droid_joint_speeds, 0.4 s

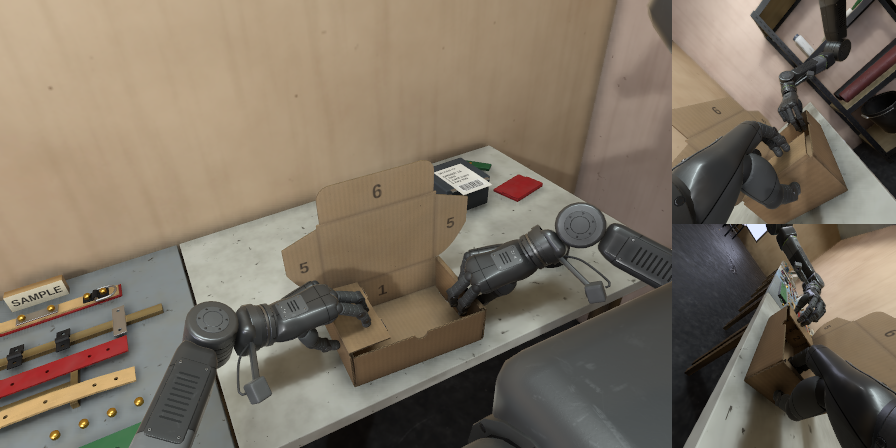R joints 17 35 -21 105 76 -61 -67, 441 -140 38, 34 22 -91, 10 96 27, 7, tips 16 38 123, 24 58 125, 6 61 125, -10 43 54, -22 41 51. L joints 37 39 -45 87 118 -57 -83, 455 78 76, 12 -57 -81, 2 82 -57, 46, tips 15 -15 124, 24 -76 125, 6 -76 125, -10 -40 66, -21 -39 59. Torso joints 311. Base. Camera -41 252 658, 77 -27 -58, -40 -91 -10

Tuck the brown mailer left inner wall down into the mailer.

[0.00, 0.00, 0.00, 0.00, 0.00, 0.00, 0.00, 1.00, 0.000, 0.000, 0.000, 0.000, 0.000, 0.000, 0.000, 0.000, 0.000, 0.000, 0.000, 0.000, 0.000, 0.000, 0.000, -0.24, 0.09, 0.09, 0.25, -0.14, 0.36, -0.15, 0.64, 0.001, -0.010, -0.001, 0.000, 0.012, -0.002, 0.000, 0.009, -0.003, 0.000, 0.001, -0.011, 0.000, -0.001, -0.007, 0.000, 0.000, 0.000, 0.000]
